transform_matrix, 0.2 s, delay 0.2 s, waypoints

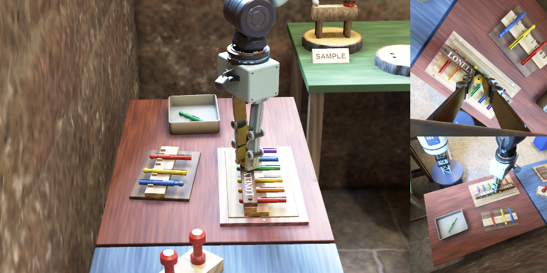R 874 341 77, 0 0 -100, 53 -85 0, 26. Camera 957 1703 837, 1 -89 -46, -100 0 -2
matrix: 0.849 0.529 0.002 0.874 0.529 -0.849 -0.003 0.341 0.000 0.003 -1.000 0.077; gripper: 0.026

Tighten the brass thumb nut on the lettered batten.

matrix: 0.518 0.855 0.003 0.875 0.855 -0.518 -0.002 0.340 0.000 0.004 -1.000 0.077; gripper: 0.035
